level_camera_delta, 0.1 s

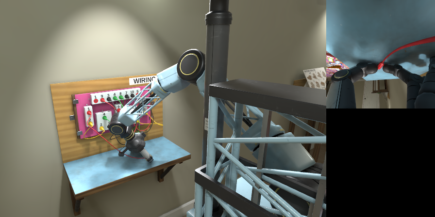R -88 594 1062, 46 83 33, -48 -8 88, 11, tips 0 -19 157, 30 125 156, 0 15 160, -30 125 157. Base. Camera 1342, 0 29 96, 100 1 0

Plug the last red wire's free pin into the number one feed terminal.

R501502501500500500493t500503501i500499501m500495500r500500500 B500500500
